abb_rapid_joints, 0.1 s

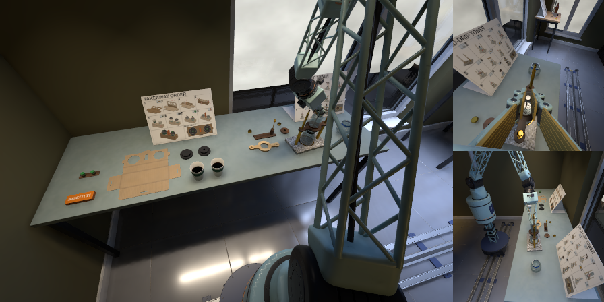R joints 23 42 114 -96 35 -36, 727 -500 249, 14 -68 -72, -98 -20 0, 12. Torso joints 220. Base. Camera 56 191 847, 64 -16 -75, -24 -97 0
MoveAbsJ [22.7,41.8,113.6,-95.9,34.9,-36.4], vmax, fine, tool0;
g_MoveTo 12.4;
Set_torso [220.1];
Set_base [0.0,0.0,0.0];

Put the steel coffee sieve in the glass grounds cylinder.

MoveAbsJ [22.7,41.9,113.6,-96.0,34.9,-36.3], vmax, fine, tool0;
g_MoveTo 25.7;
Set_base [0.0,0.1,0.0];
